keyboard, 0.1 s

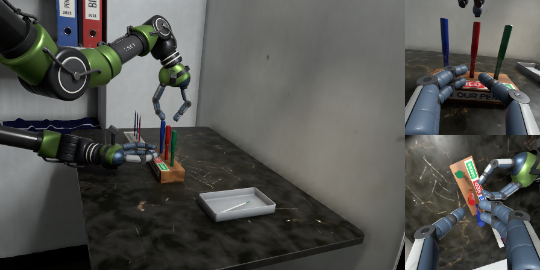R -76 229 938, -6 100 -4, -99 -6 -11, 23, tips 0 -20 146, 12 19 147, -12 20 146. L -118 343 912, 92 0 40, 40 0 -92, 18, tips 0 18 145, 12 -17 146, -12 -17 146. Base. Camera 1161, 3 29 96, 100 -9 0

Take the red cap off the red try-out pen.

R> a1 f9 s1 x1 L> d7 w4
